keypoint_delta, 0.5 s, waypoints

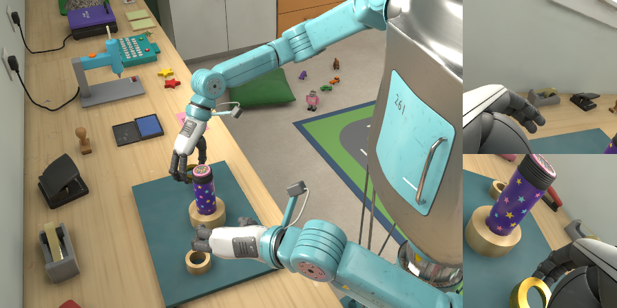R -140 712 830, 0 100 0, -62 0 -79, 47, tips 15 16 124, 24 78 125, 6 78 125. L -51 599 540, -22 54 81, 96 0 27, 60, tips 15 -9 125, 21 -85 126, 4 -85 125. Base. Camera 1536, -4 62 78, 100 6 0

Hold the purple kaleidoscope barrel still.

R501442498462500500539500501t501519497i499490498m500490497 L469577608498461522490461518t500500500i500500500m500500500 B500500500
